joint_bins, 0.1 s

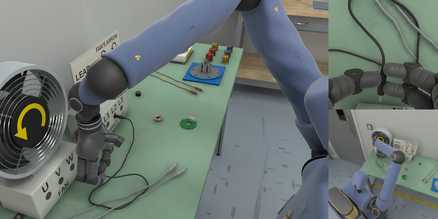R joints 143 -1 -115 99 -54 48 84, 612 218 902, 0 0 -100, -35 94 0, 2, tips 0 -14 159, 15 9 160, -15 11 161. Torso joints 322. Base. Camera 121 551 1517, 50 -65 -57, -80 -60 -1

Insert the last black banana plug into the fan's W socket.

128 128 127 127 128 130 127 0 128 128 128 128 128 128 128 128 128 128 128 128 128
